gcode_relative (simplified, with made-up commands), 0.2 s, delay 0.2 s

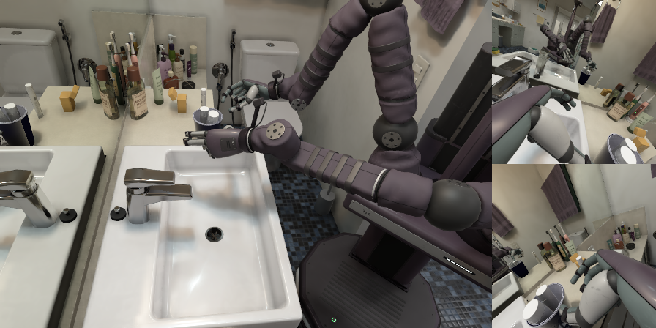R 180 -701 142, 81 -35 -48, -36 -93 6, 24, tips 15 13 139, 15 70 140, 7 35 80, -9 32 70, -22 32 62. L 371 -612 171, -41 -74 -53, -88 48 0, 104, tips 15 17 140, 24 -102 140, 6 -102 140, -9 -33 70, -22 -32 62. Camera 920 -122 741, -62 -40 -68, -61 78 10

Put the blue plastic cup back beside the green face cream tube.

T1 G91 G1 X0.1 Y0.0 Z0.0 A0.0 B0.0 C0.0 S24.2
T2 G91 G1 X0.1 Y0.0 Z0.0 A0.0 B0.0 C0.0 S104.9
